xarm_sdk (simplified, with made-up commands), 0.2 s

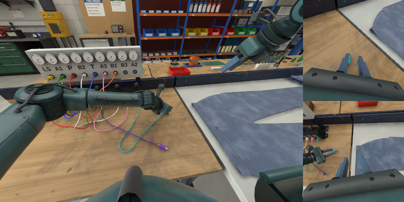R 459 -372 301, 51 13 -85, 25 -97 1, 32. L 520 -163 55, 44 -57 -69, -79 -62 1, 26. Base. Camera 114 -13 453, 77 -11 -63, -15 -99 0
right.set_servo_cartesian([459.2, -372.2, 300.9, 179.4, -31.9, 15.0])
right.set_gripper_position(250)
left.set_servo_cartesian([519.7, -163.1, 55.1, 179.3, -46.4, -51.5])
left.set_gripper_position(203)
base.move(0.0, 0.0, 0.0)

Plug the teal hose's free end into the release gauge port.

left.set_servo_cartesian([526.5, -159.4, 45.5, 179.0, -44.1, -50.5])
